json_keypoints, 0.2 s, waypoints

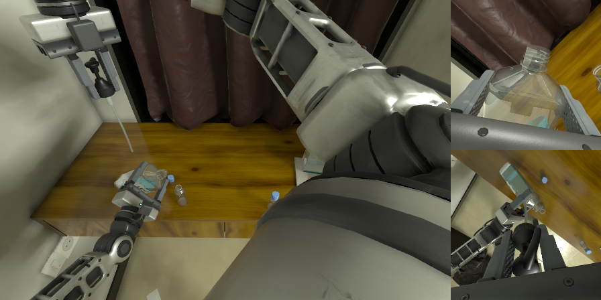R 501 -159 1162, 0 0 -100, 5 -100 0, 30. L 488 -177 881, 53 -85 0, -45 -29 -84, 79. Base. Head -48 45. Camera 95 -60 1337, 47 -52 -71, -74 -67 0
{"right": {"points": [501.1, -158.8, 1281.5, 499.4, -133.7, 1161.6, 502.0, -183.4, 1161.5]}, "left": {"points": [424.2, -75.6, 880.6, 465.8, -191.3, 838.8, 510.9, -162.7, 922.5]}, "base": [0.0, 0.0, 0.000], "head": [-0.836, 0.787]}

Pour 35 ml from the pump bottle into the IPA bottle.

{"right": {"points": [500.9, -158.7, 1281.7, 499.5, -138.5, 1161.7, 501.6, -178.4, 1161.7]}, "left": {"points": [417.6, -80.2, 867.7, 466.1, -191.5, 824.9, 497.4, -171.8, 910.4]}, "base": [-0.3, 0.0, 0.000]}
